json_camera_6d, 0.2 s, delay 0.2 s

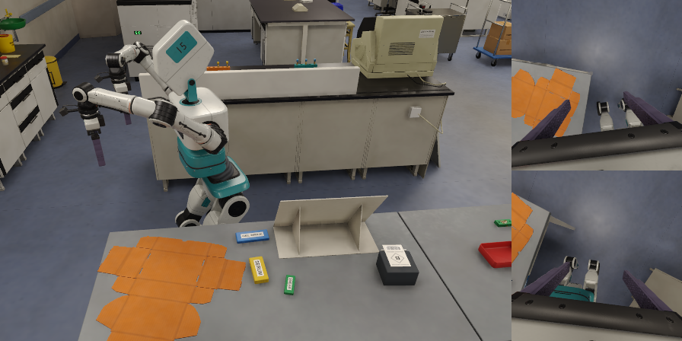R -605 -255 1795, -1 83 55, -42 -50 75, 128. L -618 -64 1528, -1 84 55, -42 -50 75, 128. Base. Camera 1164, 1 -83 -55
{"right": {"position": [-0.605, -0.255, 1.795], "rotation": [-0.906, 0.228, -0.357, -0.423, -0.502, 0.754], "gripper": 0.128}, "left": {"position": [-0.618, -0.064, 1.528], "rotation": [-0.906, 0.225, -0.358, -0.423, -0.501, 0.755], "gripper": 0.128}, "base": [0.000, 0.000, 0.000]}

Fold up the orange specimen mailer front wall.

{"right": {"position": [-0.605, -0.254, 1.794], "rotation": [-0.906, 0.228, -0.357, -0.423, -0.502, 0.754], "gripper": 0.128}, "left": {"position": [-0.618, -0.064, 1.527], "rotation": [-0.906, 0.226, -0.358, -0.423, -0.502, 0.754], "gripper": 0.128}, "base": [0.015, 0.002, 0.156]}
